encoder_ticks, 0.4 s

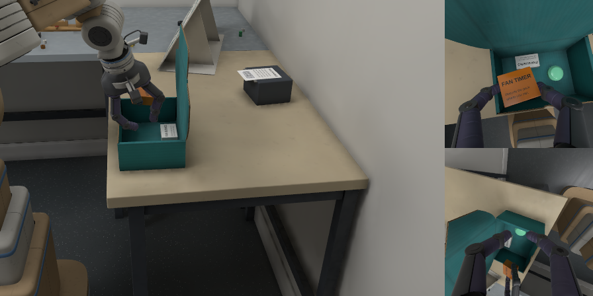R joints 127 30 -103 105 -68 17 -23, 453 -156 151, 26 24 -93, -94 -17 -31, 26, tips 0 -21 146, 0 21 147. L joints 131 1 -112 102 -64 8 -85, 449 58 115, 42 -3 -91, -11 -99 -1, 57, tips 0 37 146, 0 -37 147. Torso joints 373. Base. Camera 446 -1065 636, 16 84 -52, 99 -16 5
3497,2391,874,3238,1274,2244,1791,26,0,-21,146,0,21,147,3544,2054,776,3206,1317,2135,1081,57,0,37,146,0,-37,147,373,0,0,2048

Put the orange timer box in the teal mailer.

3496,2391,874,3237,1275,2244,1791,26,0,-21,146,0,21,146,3492,2003,757,3197,1353,2040,1075,43,0,25,144,0,-19,143,373,0,0,2048
